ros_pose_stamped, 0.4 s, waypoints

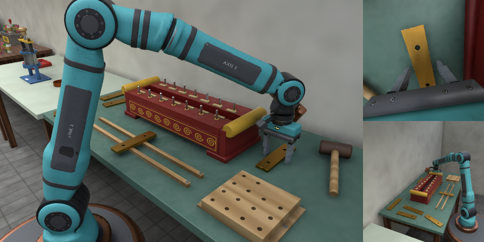R 631 -402 774, 0 0 -100, -6 100 0, 65. Camera -94 -809 1280, 57 70 -43, 76 -65 -3
pose: {position: {x: 0.6313, y: -0.4020, z: 0.7737}, orientation: {x: 0.032, y: -0.999, z: 0.000, w: 0.000}}
gripper: {position: 0.0651}

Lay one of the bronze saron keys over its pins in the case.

pose: {position: {x: 0.6307, y: -0.4021, z: 0.7763}, orientation: {x: 0.032, y: -1.000, z: -0.001, w: 0.000}}
gripper: {position: 0.0327}
